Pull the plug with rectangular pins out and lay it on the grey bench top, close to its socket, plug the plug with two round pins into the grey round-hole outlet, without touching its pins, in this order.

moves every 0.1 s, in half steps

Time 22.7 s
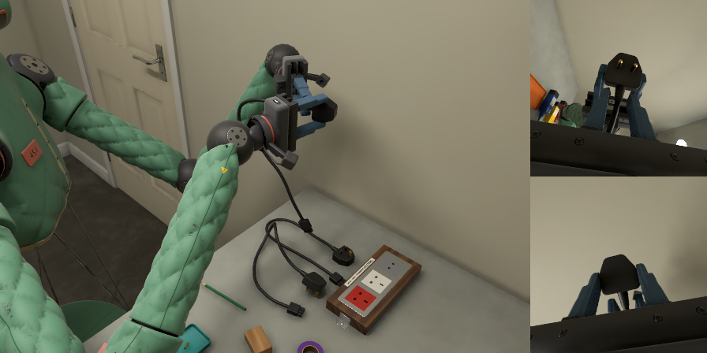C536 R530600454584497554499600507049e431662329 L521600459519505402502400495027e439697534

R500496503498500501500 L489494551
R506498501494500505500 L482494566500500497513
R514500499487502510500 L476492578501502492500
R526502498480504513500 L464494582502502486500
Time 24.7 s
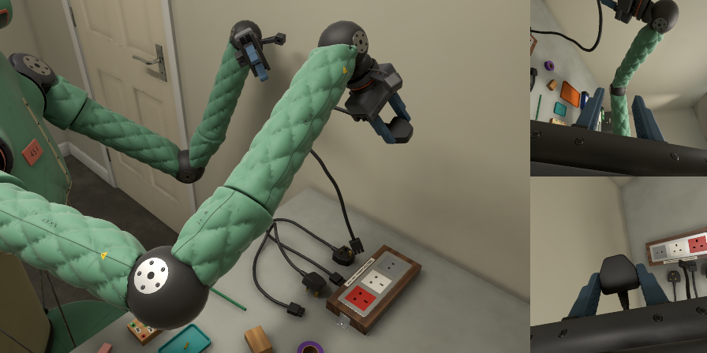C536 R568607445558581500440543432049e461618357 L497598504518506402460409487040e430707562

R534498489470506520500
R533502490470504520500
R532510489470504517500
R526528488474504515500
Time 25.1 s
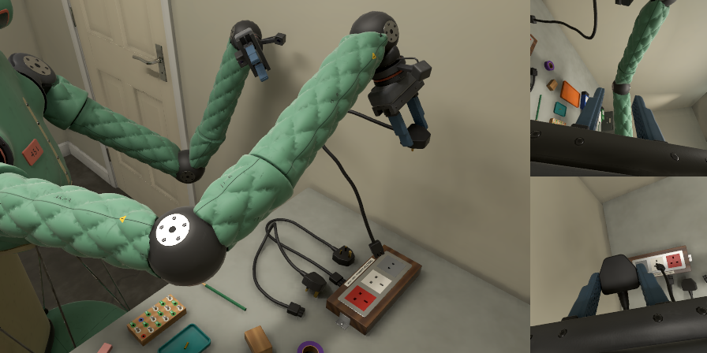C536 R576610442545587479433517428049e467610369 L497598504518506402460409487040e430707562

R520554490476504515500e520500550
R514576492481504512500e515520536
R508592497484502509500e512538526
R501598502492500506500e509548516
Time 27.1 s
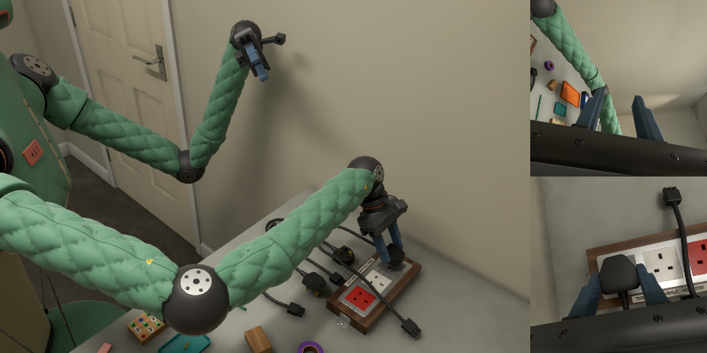C536 R577693442536587466431500428049e467644372 L497598504518506402460409487040e431707562

hold
hold
hold
R498498501500502500500
R499500498
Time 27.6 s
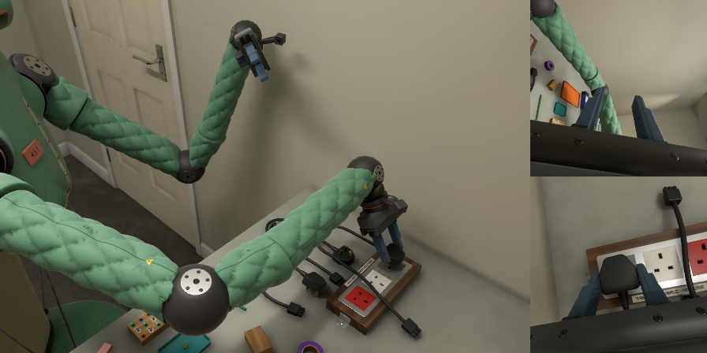C536 R577693442536587466430501428049e467644372 L497598504518506402460409487040e431707562

R496504498500502500500
R496506498
R498506501
R498506501
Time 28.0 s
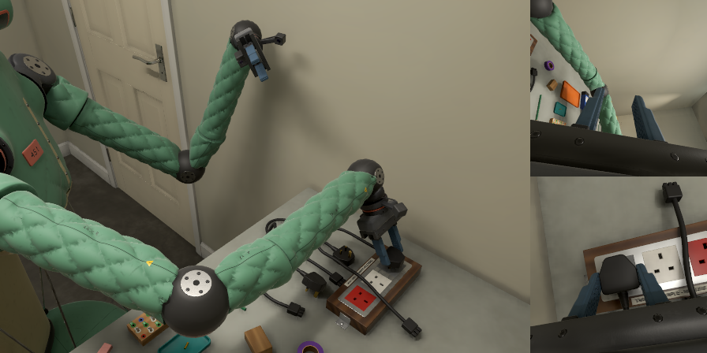C536 R577695442535587465430500429049e467645372 L497598504518506402460409487040e431707562

R497508502
R498510501
R498508501
R498512501
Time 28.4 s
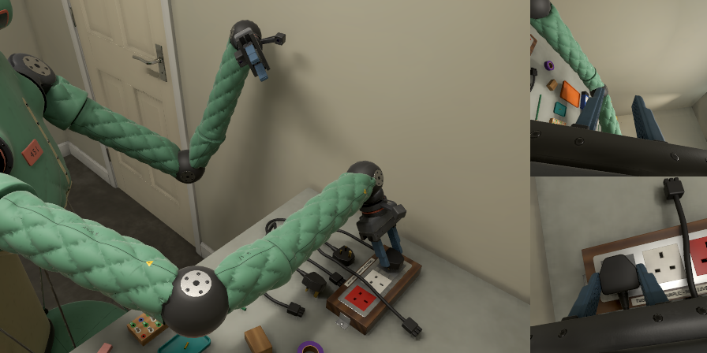C536 R577697442536587465430501429049e466645372 L496598504518506402460409487040e431707562

R498514501
R498512501
R498514501
R498516501
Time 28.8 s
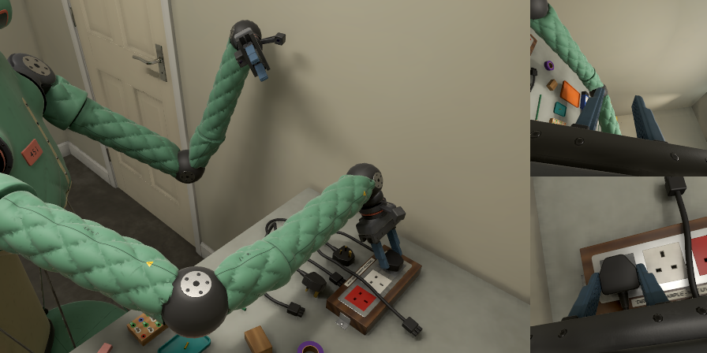C536 R577698442536587465429501429049e466646373 L496598504518506402460409487040e431707562

R498520501
R498524501
R498526501
R498524501
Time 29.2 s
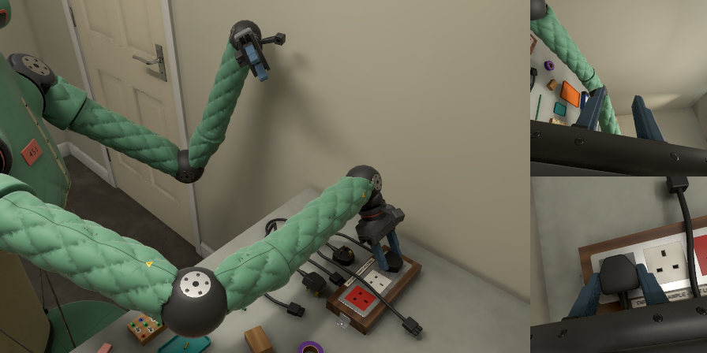C536 R577699442536586465429501429049e466647373 L496598504518506402460409487040e430707562

R498498501
hold
R498498501500500500500
hold
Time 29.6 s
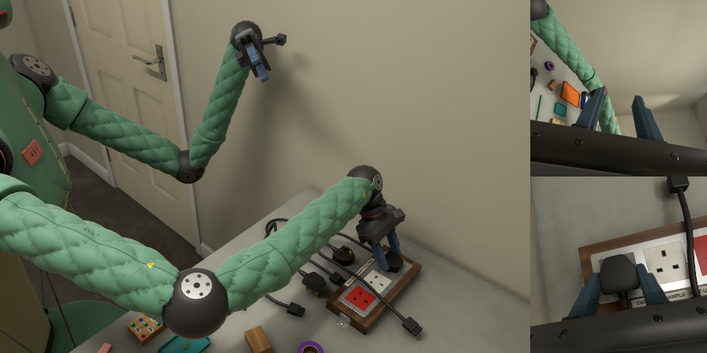C536 R577699442536587465429500429049e466647373 L497598504518506402460409487040e431707562

L494496502
hold
R498496501500500500500
R498492501
R498490501
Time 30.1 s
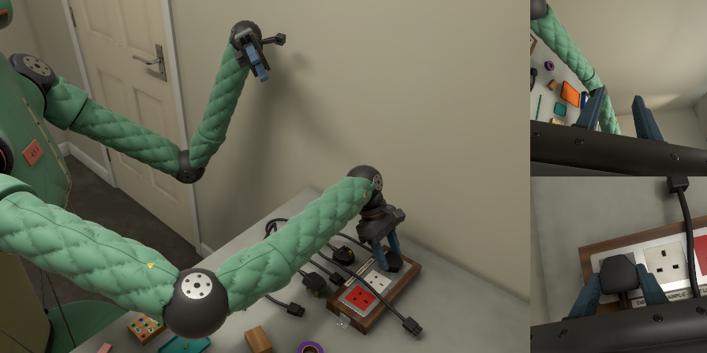C536 R577699442536587465429500429049e466647373 L497598504518506402460409487040e431707562

hold
hold
R498490501500500500517
hold
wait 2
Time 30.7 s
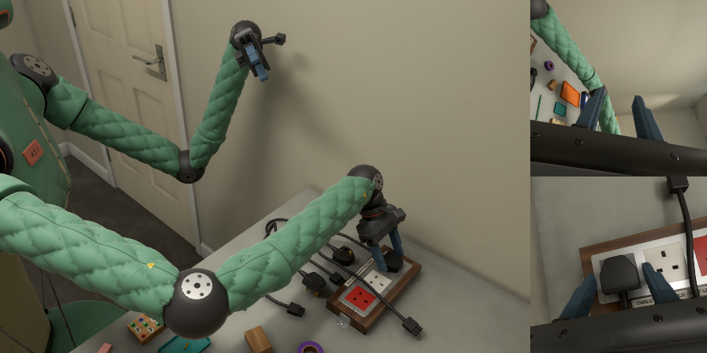C536 R577699442536587465429501429066e466647372 L497598504518506402460409487040e431707562

hold
hold
R497492502
R497482502
R497468502
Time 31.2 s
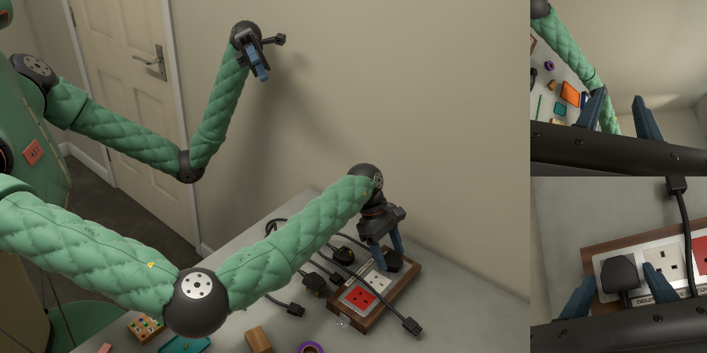C536 R577697442536587465429500429066e466646372 L497598504518506402460409487040e431707562

R494452505
R490436510
R484424515
R479416521
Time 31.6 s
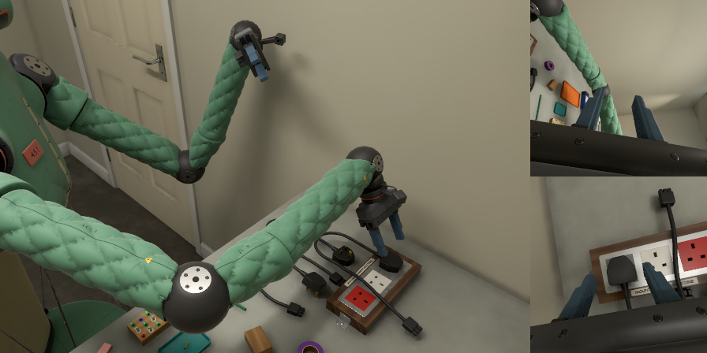C536 R576685444536587465430501429066e467641372 L497598504518506402460409487040e430707562

R477420523
R480432520e512472519
R484448515
R489470508
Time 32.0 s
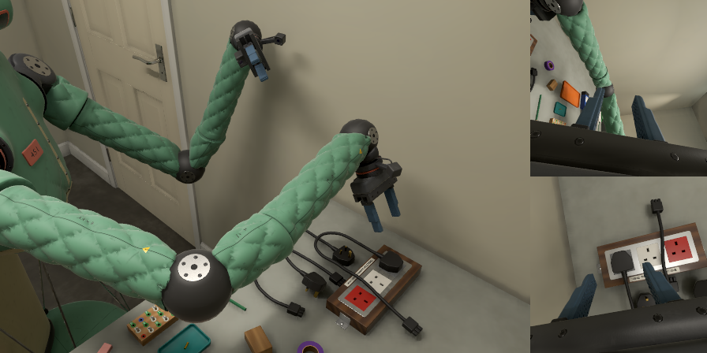C536 R572671447536587465429501429066e468635372 L496598504518506402460409487040e431707562

R494486505
hold
hold
hold
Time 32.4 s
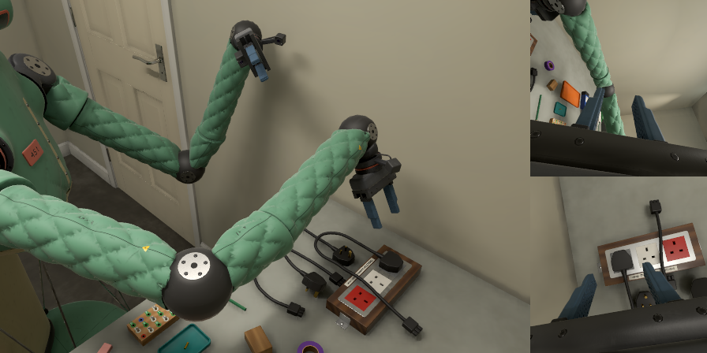C536 R571669448536587465429500429066e468634372 L497598504518506402460409487040e431707562

hold
hold
hold
hold
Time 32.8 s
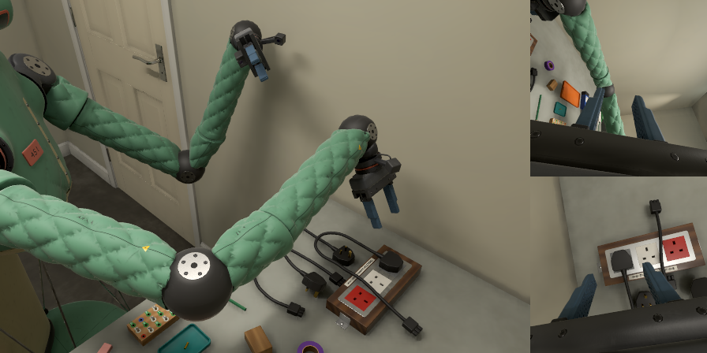C536 R571669448536587465429500429066e468634372 L497598504518506402460409487040e431707562

hold
hold
hold
hold
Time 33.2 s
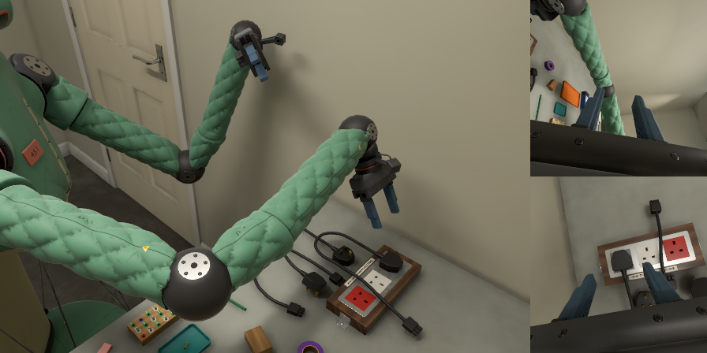C536 R571669448536587465429500429066e468634372 L497598504518506402460409487040e431707562

done
